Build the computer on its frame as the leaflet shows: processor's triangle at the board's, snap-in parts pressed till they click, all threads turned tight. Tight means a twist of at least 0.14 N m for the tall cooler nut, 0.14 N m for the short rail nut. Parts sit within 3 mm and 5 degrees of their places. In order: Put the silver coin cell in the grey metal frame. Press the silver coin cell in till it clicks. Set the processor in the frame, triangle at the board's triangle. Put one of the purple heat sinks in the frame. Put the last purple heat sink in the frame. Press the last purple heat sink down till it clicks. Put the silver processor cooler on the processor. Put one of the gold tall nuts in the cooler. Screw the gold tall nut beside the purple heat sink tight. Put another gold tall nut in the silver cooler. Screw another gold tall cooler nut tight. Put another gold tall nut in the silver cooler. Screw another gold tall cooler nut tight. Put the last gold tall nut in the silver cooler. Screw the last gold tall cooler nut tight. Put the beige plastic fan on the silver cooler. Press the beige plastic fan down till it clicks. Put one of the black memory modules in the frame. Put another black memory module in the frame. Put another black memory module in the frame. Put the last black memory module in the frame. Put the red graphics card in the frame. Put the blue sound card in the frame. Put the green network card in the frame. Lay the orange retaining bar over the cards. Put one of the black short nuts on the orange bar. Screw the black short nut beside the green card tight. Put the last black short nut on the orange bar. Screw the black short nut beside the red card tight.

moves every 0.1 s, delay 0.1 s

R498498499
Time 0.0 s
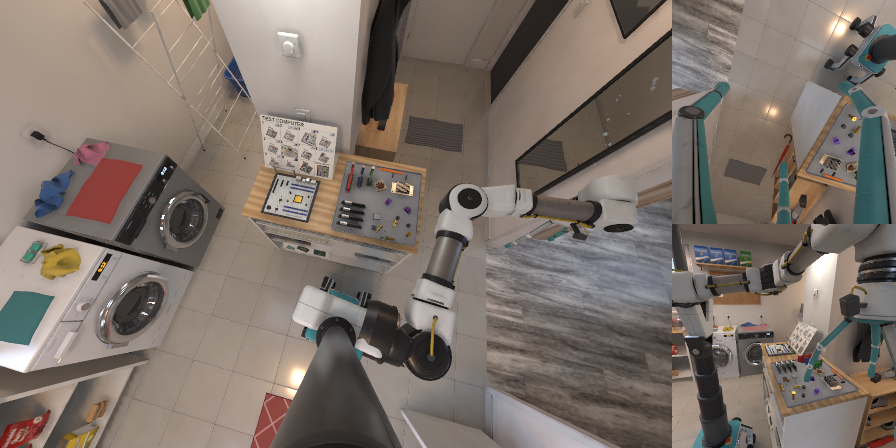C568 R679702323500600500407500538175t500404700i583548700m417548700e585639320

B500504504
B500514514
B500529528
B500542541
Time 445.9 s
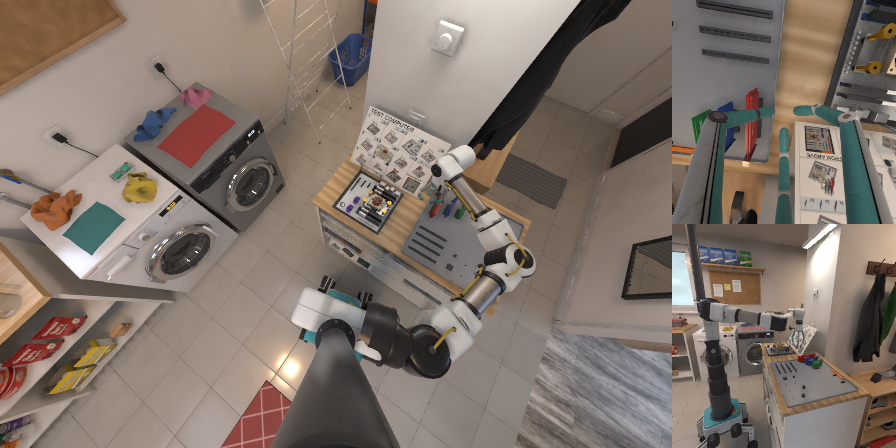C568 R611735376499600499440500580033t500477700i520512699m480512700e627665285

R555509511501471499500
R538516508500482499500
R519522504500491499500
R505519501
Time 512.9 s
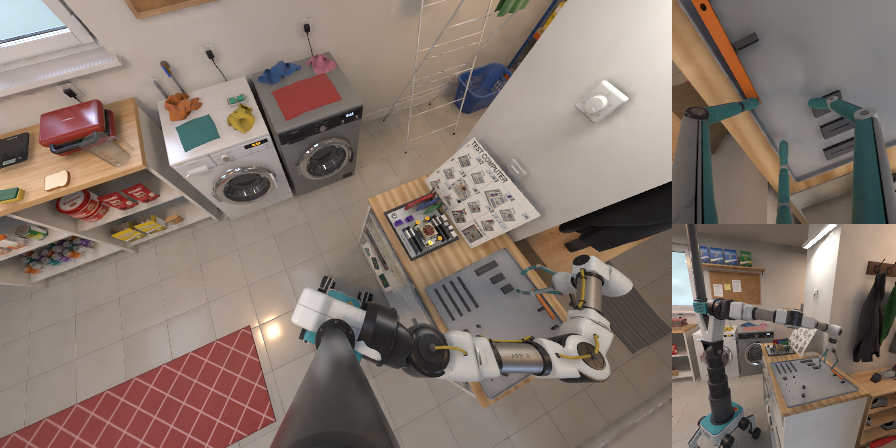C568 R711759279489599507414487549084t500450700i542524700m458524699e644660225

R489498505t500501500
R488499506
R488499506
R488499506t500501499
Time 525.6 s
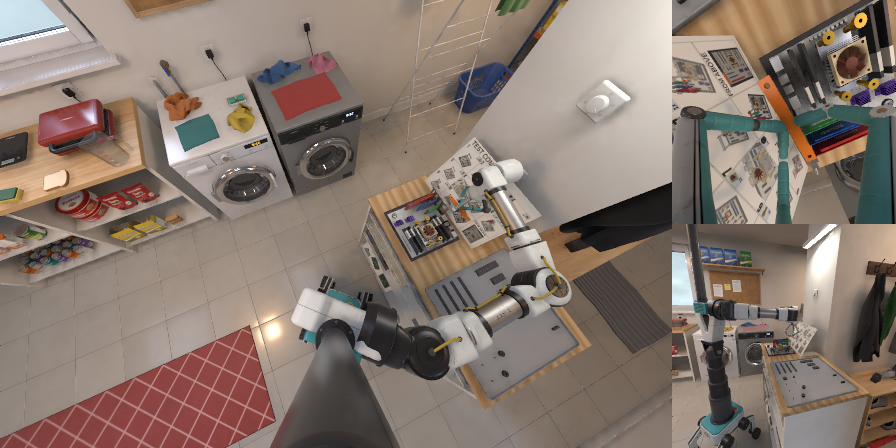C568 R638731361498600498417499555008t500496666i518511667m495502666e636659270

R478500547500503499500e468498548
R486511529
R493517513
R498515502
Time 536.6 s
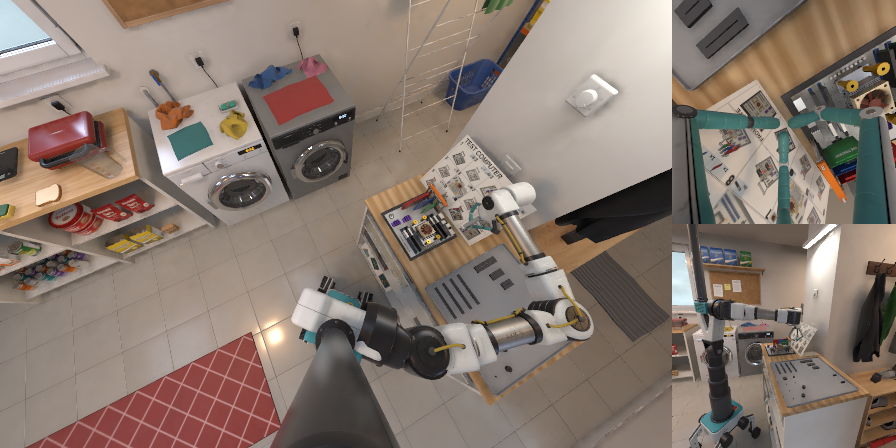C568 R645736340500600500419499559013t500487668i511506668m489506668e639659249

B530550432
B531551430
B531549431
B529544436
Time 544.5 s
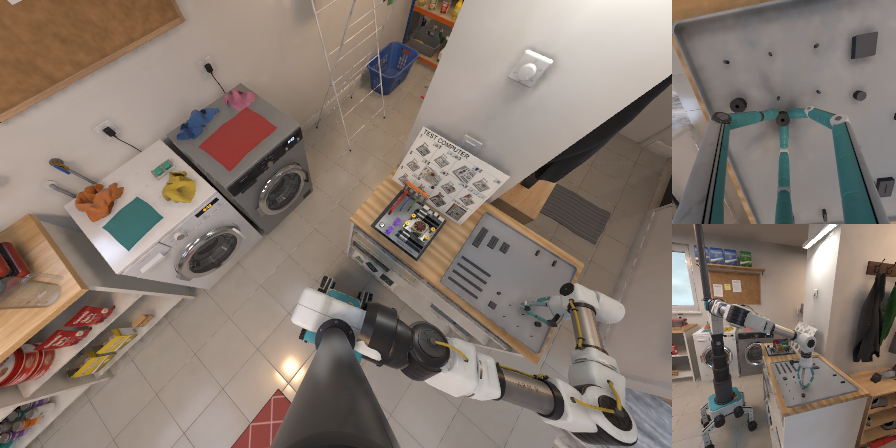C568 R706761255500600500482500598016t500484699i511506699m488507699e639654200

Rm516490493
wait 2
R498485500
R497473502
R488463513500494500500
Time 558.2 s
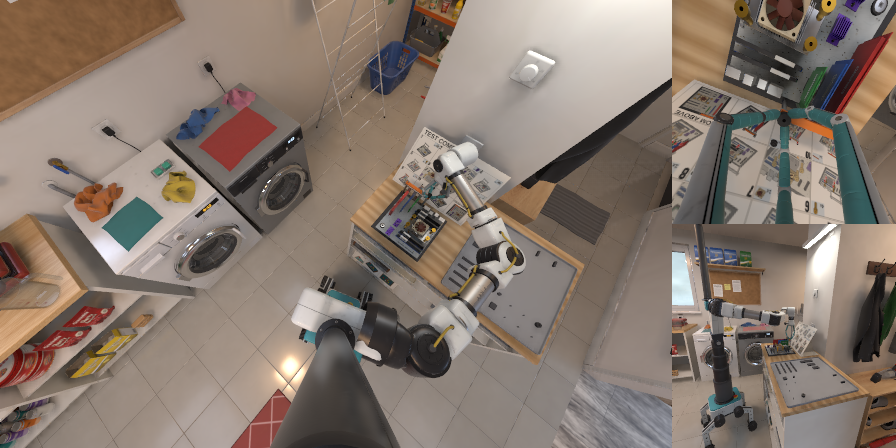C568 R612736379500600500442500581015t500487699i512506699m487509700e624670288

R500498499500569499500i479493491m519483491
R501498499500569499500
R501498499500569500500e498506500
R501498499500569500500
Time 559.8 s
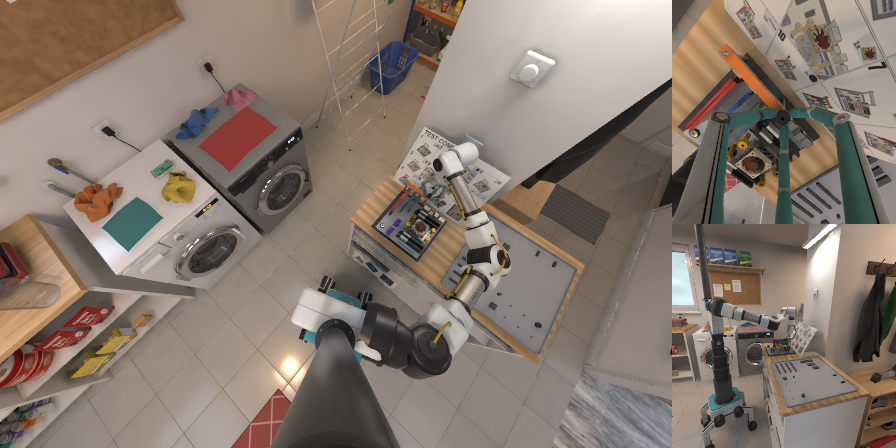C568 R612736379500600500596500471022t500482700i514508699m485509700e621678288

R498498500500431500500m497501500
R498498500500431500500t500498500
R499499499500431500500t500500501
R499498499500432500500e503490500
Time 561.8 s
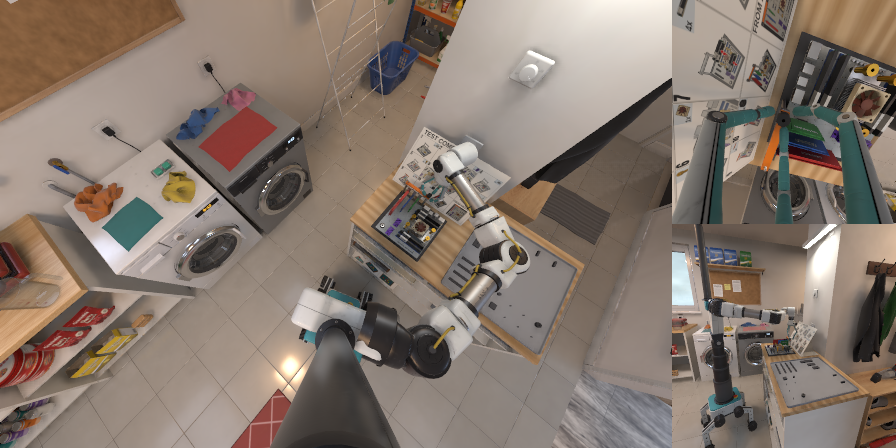C568 R612736379500600500426500433032t500477700i519511699m481511700e625666288

R499498499500435500500t500506500i496497500m505497500
R499498500500454500500t500506500i495496500m505497500
Rt500501500i495497500m505497500
Rt500500499i495497499m501500499
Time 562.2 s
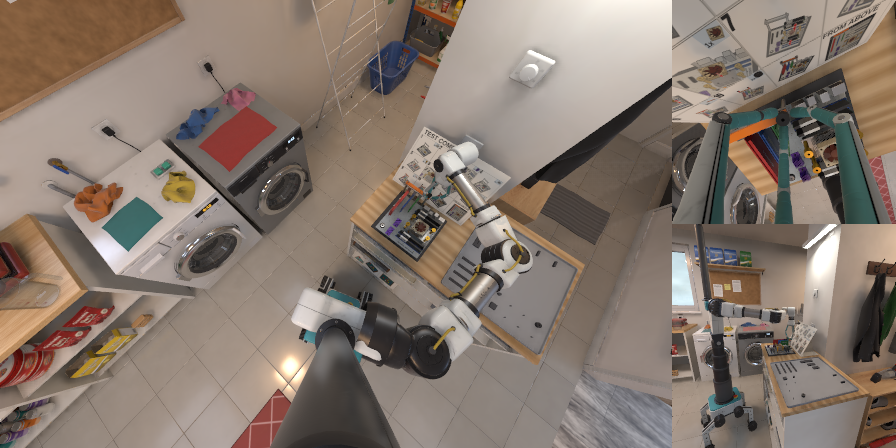C568 R612735379500600500492500400020t500483700i514508700m485508700e625665288

Rt500504499i497499499m504498499
R499499499t500510497i491495496m511494496
R499499499500504499500t500514496i486492494m516491494
R499499499500523499500e500499499
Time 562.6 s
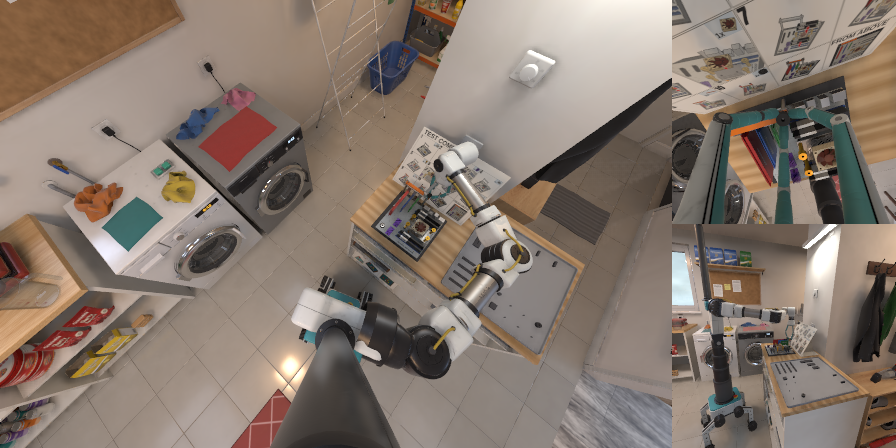C568 R612735379500600500498500400017t500485700i512507700m486508700e625665288

R499499499500545500500m514490494
R499498499500561500500
R499498499500567500500
R499498499500568500500e499504500
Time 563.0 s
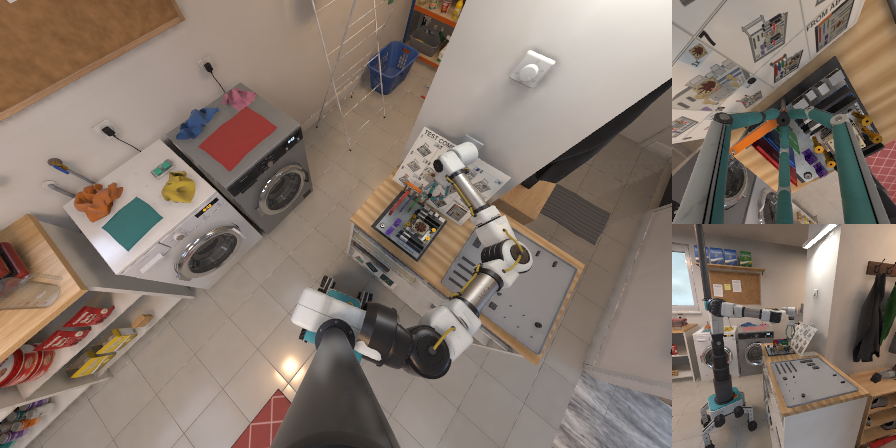C568 R612736379500600500457500410016t500485700i511507699m487508700e625665288

R499498499500569500500t500513496i486490494m516488493
R499498499500569500500t500515495i484489493m518487492
R499499499500569500500t500516494i482487492m520485491
R500499499500569500500e499504500
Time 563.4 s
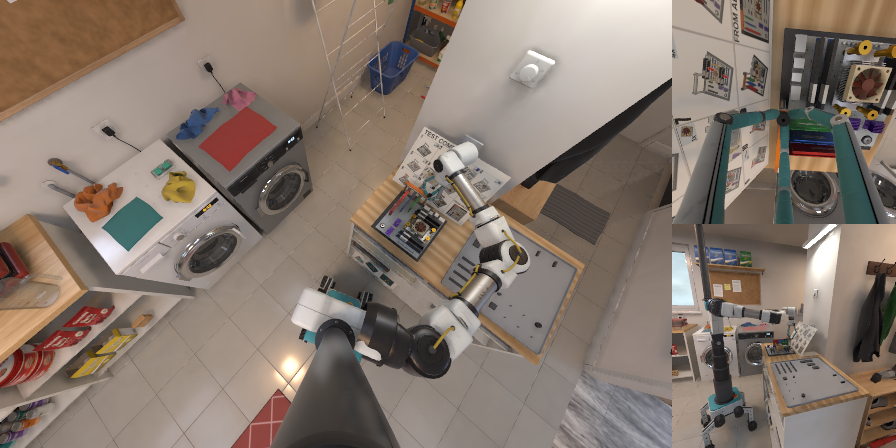C568 R612736379500600500404500471015t500486699i511507699m487508700e625667288

R500498499500569500500m519485491
R500498499500569500500
R500498499500569500500
R500498499500569500500
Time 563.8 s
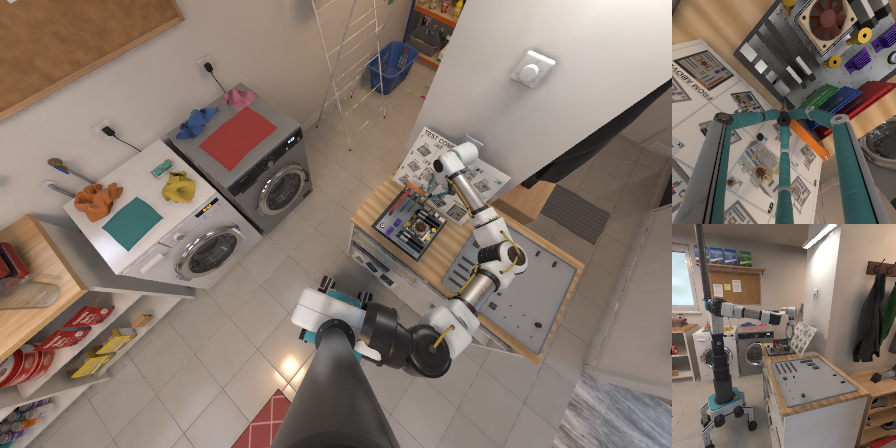C568 R612736379500600500414500551015t500486699i511507699m488509700e624668288

R500498499500569500500t500515495m518483491e498505502
R500498499500569500500
R500498499500569500500
R500498498500569500500
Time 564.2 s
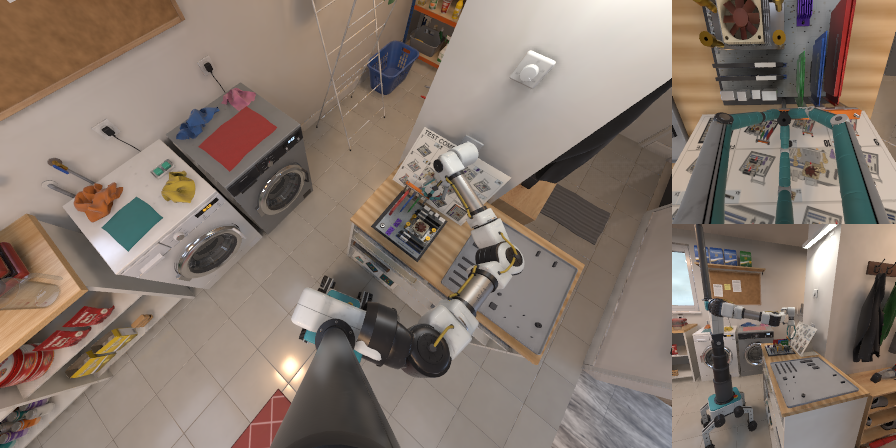C568 R612736379500600500480500598015t500486699i512507700m488509700e624671288

R500499498500569500500e497507502
R500498498500569500500
R500498498499569500500i480488491m516483492
R500499498499569500500e496507502
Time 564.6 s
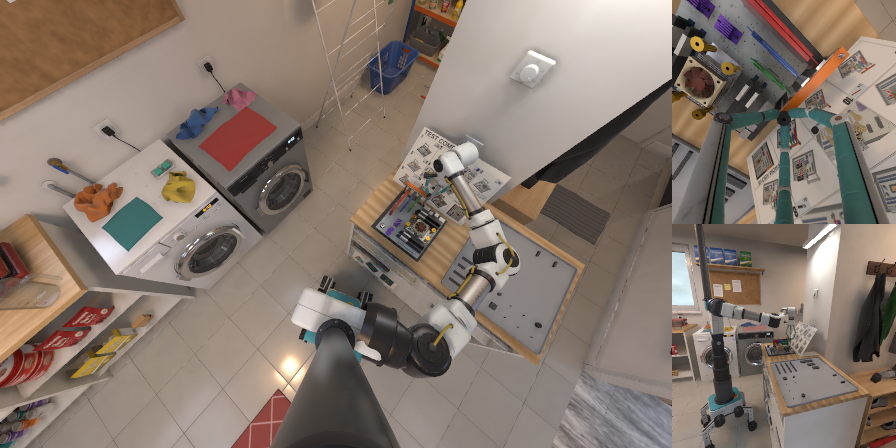C568 R612736379500600501559500581015t500486699i512506700m489508699e623673288

R499499498500569500500
R499498498500569499500
R499498498500569500500t500512496i485492494m512488494
R499499498500569500500t500504498i495497498m504496498e495509503
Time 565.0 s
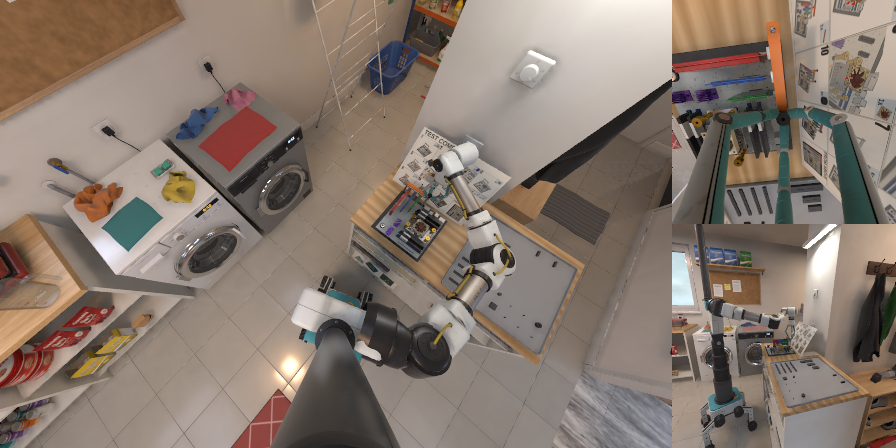C568 R612736379500600500599500510015t500485699i512506699m488507699e622676288

R499499498500561500500t500500499i501500500m500501500
R498498498500523500500t500499500i501501500m499501500
R498498499500478500500i501502500m498501500
R498498500500446499500t500499500i502502500e503490500
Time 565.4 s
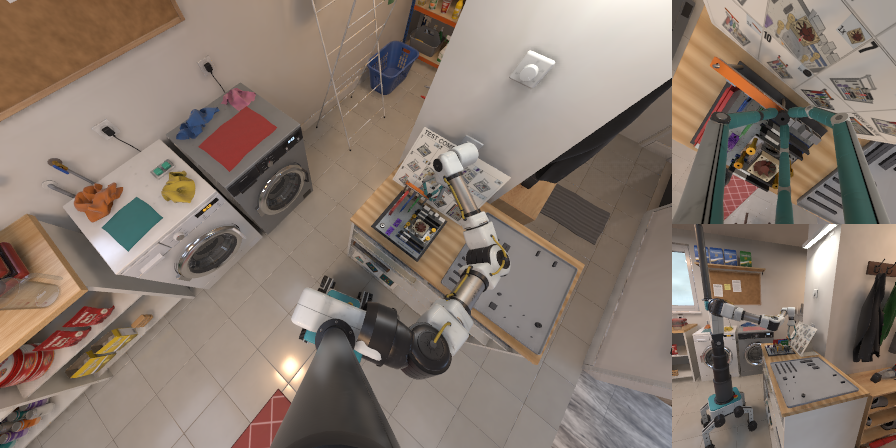C568 R612736379500600500584500445019t500482699i514506700m488508700e621679289

R498499499500434499500t500496500i505503500m495503500
R498499499500432499500t500494500i505503500m495503500
R499499500500432500500t500497500m496502500
R499498500500431500500e503491500
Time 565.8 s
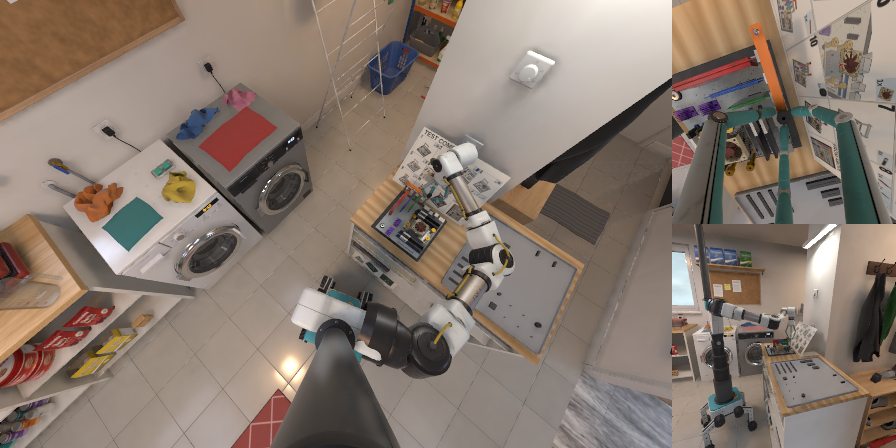C568 R612736379501600500599499512029t500478700i518510700m482511700e622676288

R499499499499431500500i500501500
R499498499500431500500i500501500
R498498499500432500500
R498498499500432500500e503491500
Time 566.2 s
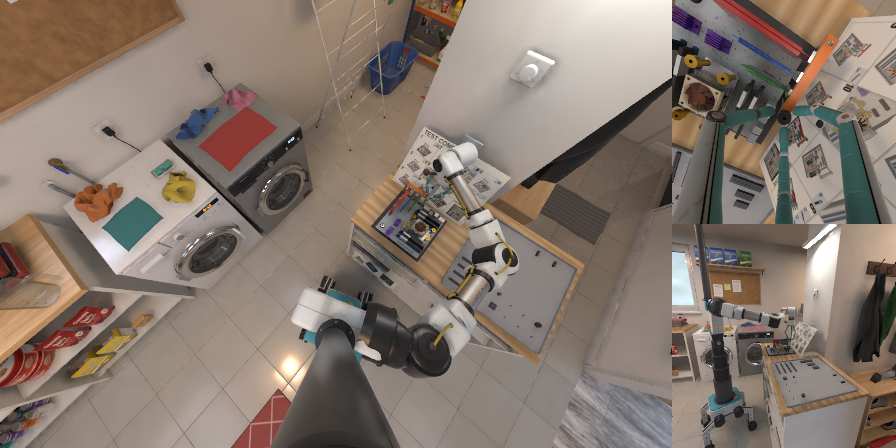C568 R612736379500600500557500582032t500477700i519511700m481511700e623673288

R498498499500431500500
R498498500500431500500
R499499499500431499500
R499499500500431499500e501493500
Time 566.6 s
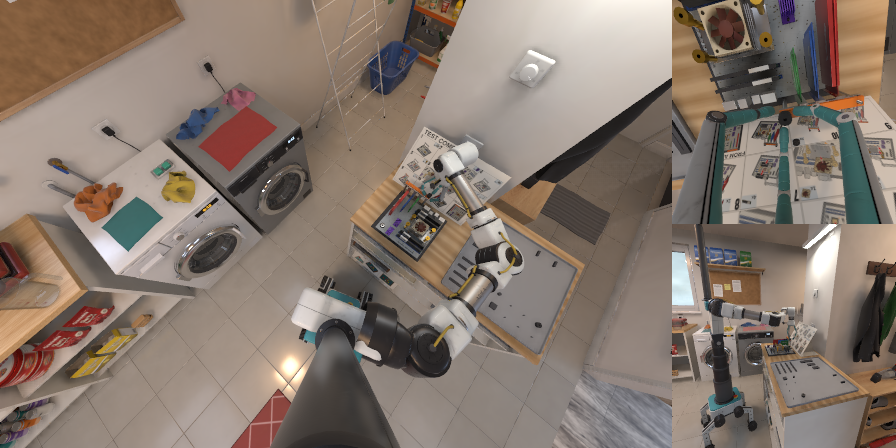C568 R612735379500600500478500598032t500477700i519511700m481511700e624670288

R499499499500431499500
R498498500500431500500
R498499499500431500500
R499498499500431500500
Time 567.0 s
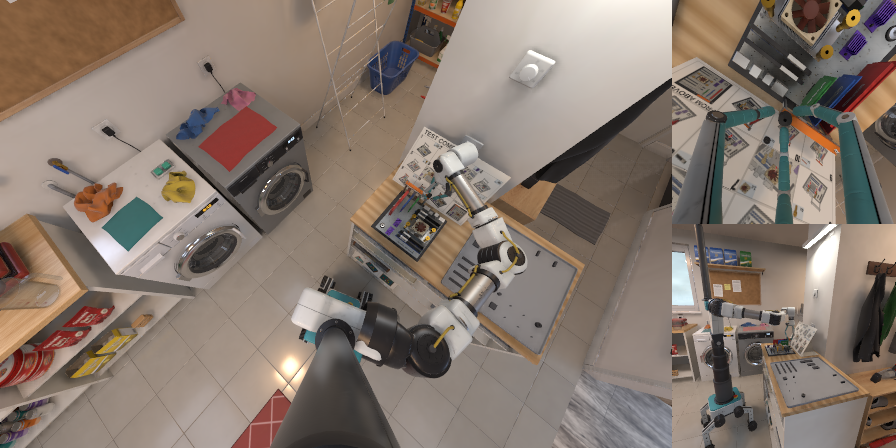C568 R612736379500600500413500549032t500477700i519511700m481511700e624668288

R499498499500432499500e501493501
R499498499500432499500
R498499499500431499500
R498499499500431500500
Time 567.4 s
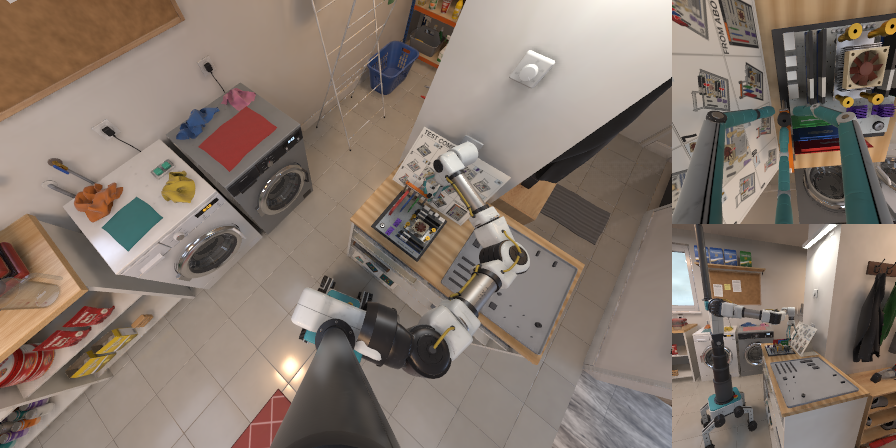C568 R612736379500600500405500469032t500477700i519511700m481511700e625666288

R499499499500431500500t500503500i497498500m503498500
R499498499500431500500t500505500i495497500m505497500e500495502
R499498499500435499500t500505500
R498498500500455499500t500505500i495497500m505497500
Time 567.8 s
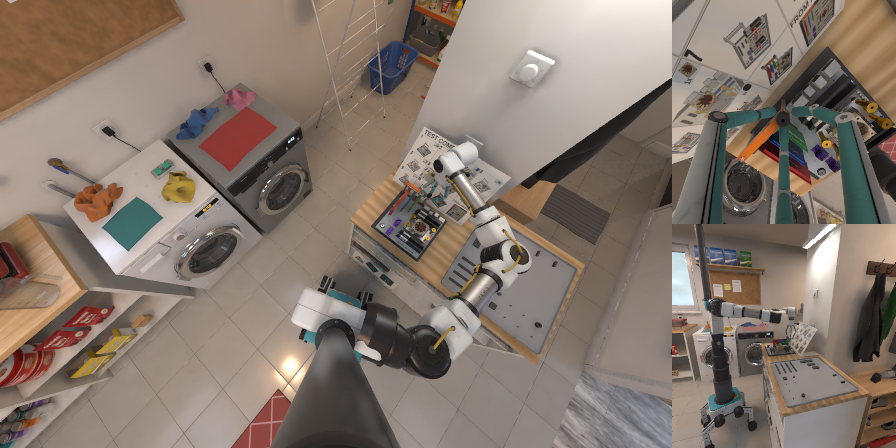C568 R612736379500600500459500409026t500480700i516510700m484510700e625665288

R498499499500477500500t500505500i495497500m505497500
Rt500501500i495497500m501500500
R499499499t500503499i496498499m505498498
Rt500509496i490494495m512493495
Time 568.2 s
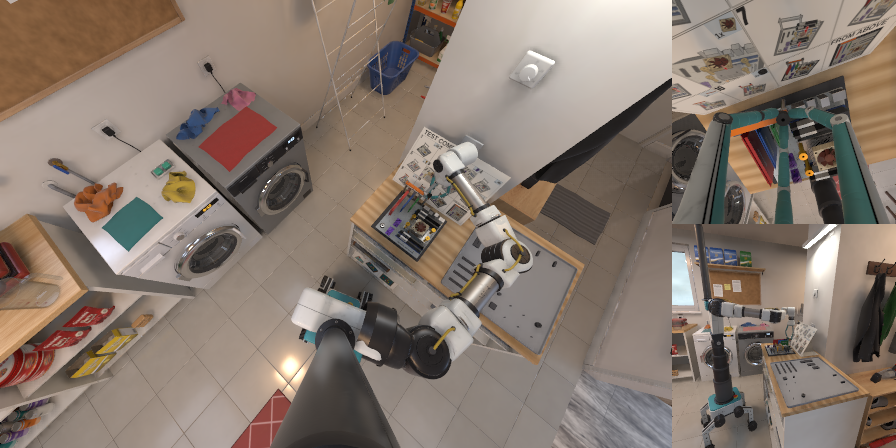C568 R612736379500600500498500400018t500484700i512507700m486508700e625664288

R498499499500504500500t500513496i487492494m516491494
R498499499500523500500t500512496
R498499499500545500500e500501499
R498499499500561500500i487494495
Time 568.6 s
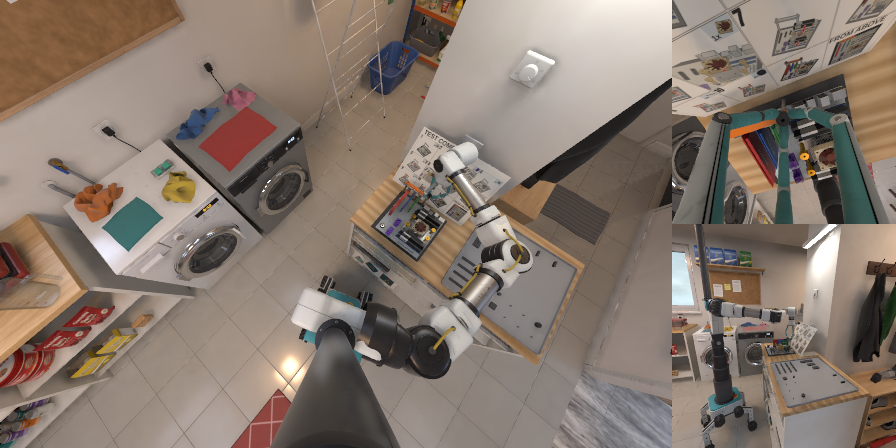C568 R612736379500600500490500400016t500485699i511506699m487508700e625665288

R499499499500567500500i485495495m513490495
R499499499500568500500i484495494m514489494
R499498500500569500500t500513496i482494493m516487493
R499498500500569500500t500514495i481492492m518486491e498504502
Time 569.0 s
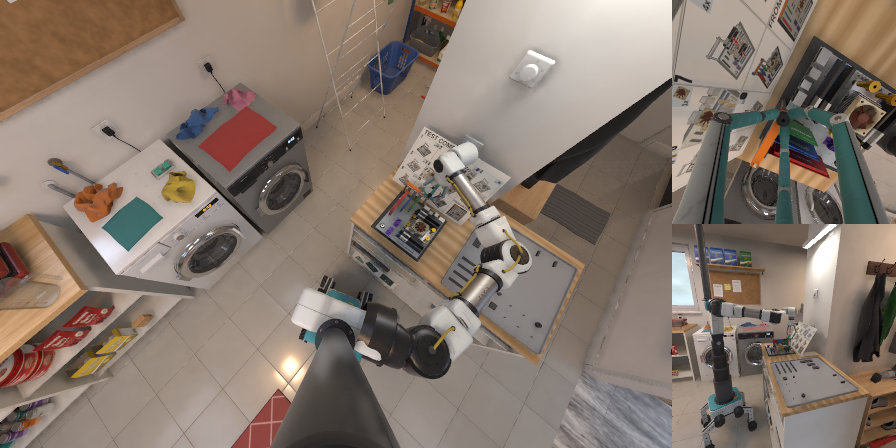C568 R612736379500600500424500435015t500485699i512506699m488508700e625666288

R499499500500569500500i480491492m519486491
R499499500500569500500
R499499499500569500500
R500498500500569500500e498505502
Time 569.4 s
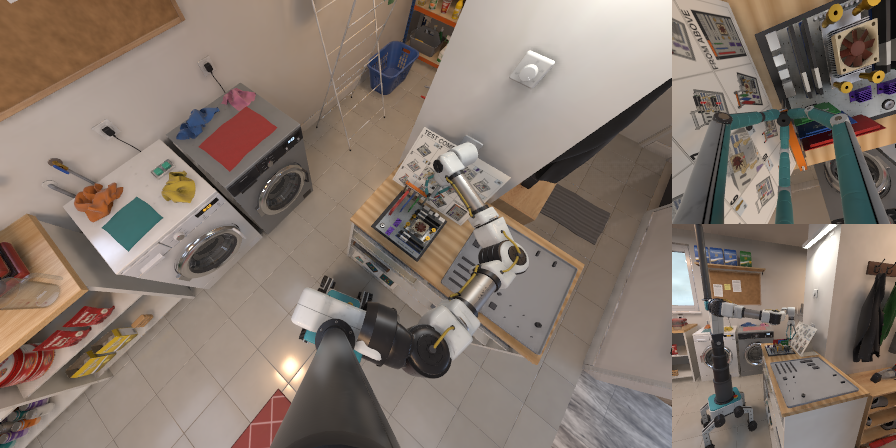C568 R612736380500600500401500512015t500486698i511506699m488508700e624668288

R500498500500569500500
R500498499500569500500i479492492m518485492
R500499499500569500500e499504500
R500499499500569500500
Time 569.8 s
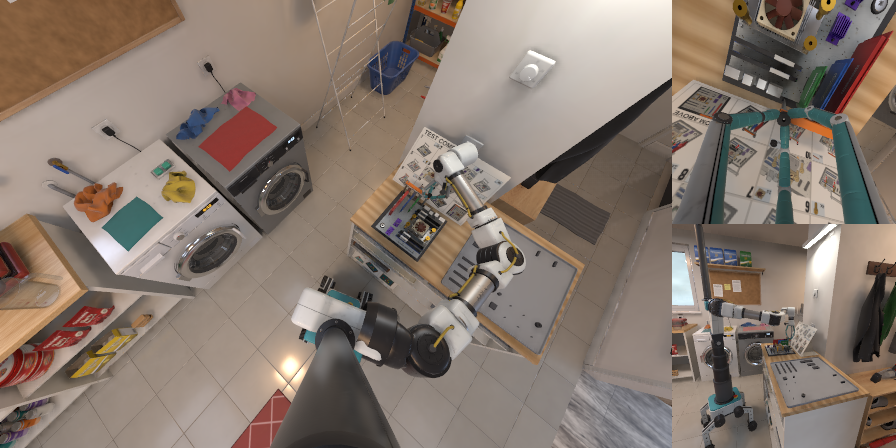C568 R612736379500600500442500582015t500486698i512506699m488509700e624670288

R500498499500569500500
R501499499500569500500
R501499499499569500500t500513496i478493491m518484491
R501499498499569500500e497505502
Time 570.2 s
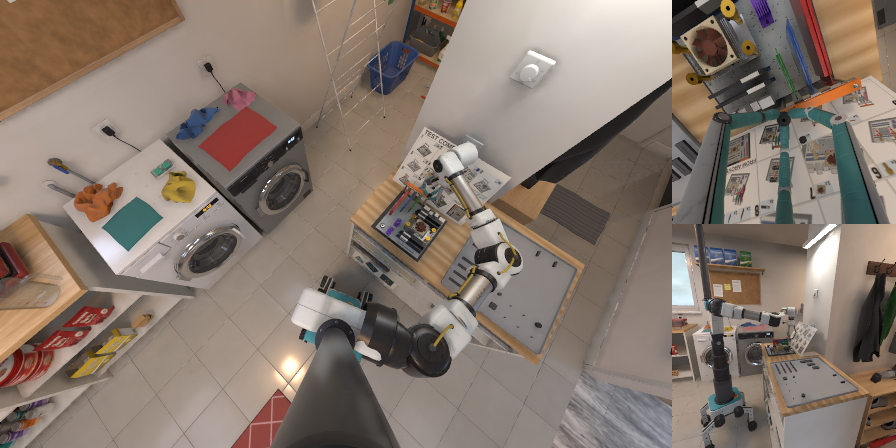C568 R612736380500600501522500598015t500486698i512506699m488508700e624672288

R501499498500569500500
R501498498500569499500
R500499497500569500500
R500499497500569500500
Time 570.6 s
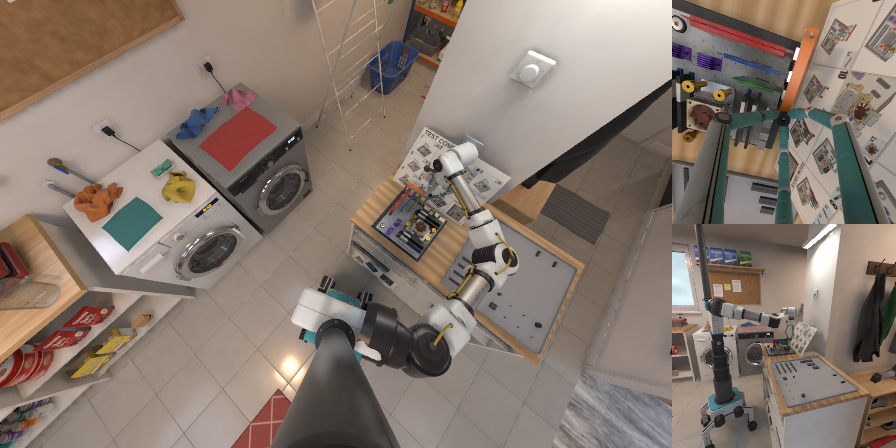C568 R612736380500600500587500550015t500486699i511506699m488507699e623674288

R500499497500569500500t500510497i483495494m514488494e496509502
R499499497499569500500t500504499i494498498m505496498
R499499497499561500500t500499500i501500500m500501500
R499499498500522500500i501501500m499501500
